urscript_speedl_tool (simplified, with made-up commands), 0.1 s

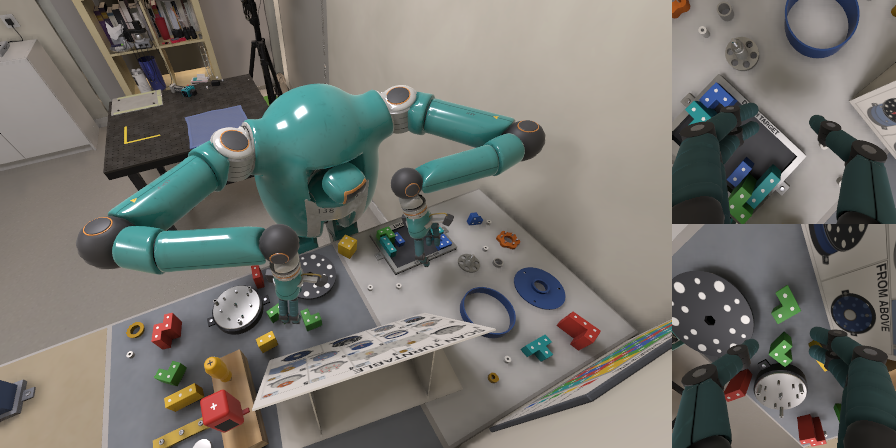R -111 675 325, 0 100 -1, -8 -1 -100, 56, tips 0 -37 146, 12 36 147, -12 36 147. L 243 684 475, 38 91 -18, -43 0 -90, 56, tips 0 37 146, 12 -36 147, -12 -36 146. Base. Camera 787, -1 76 64, 100 2 0

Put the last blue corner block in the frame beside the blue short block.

right: speedl(in_tool([0.000, 0.000, 0.000, 0.00, 0.00, 0.00]), a=5)
right: rq_move(140)
right: set_thumb([0.000, 0.000, 0.000])
right: set_index([0.000, 0.000, 0.000])
right: set_middle([0.000, 0.000, 0.000])
left: speedl(in_tool([0.103, -0.082, 0.058, 0.76, 0.56, -1.28]), a=5)
left: rq_move(141)
left: set_thumb([0.000, 0.000, 0.000])
left: set_index([0.000, 0.000, 0.000])
left: set_middle([0.000, 0.000, 0.000])
set_base([0.000, 0.000, 0.00])
